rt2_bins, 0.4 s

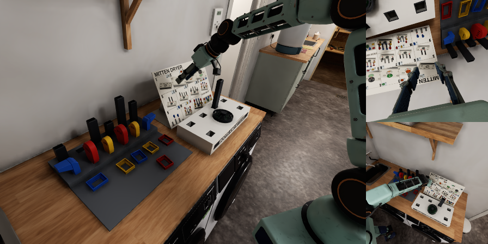R 704 180 279, 51 36 -78, -58 82 0, 52. Base. Camera -52 450 604, 76 -29 -58, -29 -95 9

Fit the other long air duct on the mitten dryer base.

0 123 205 123 125 132 128 159 128 128 128
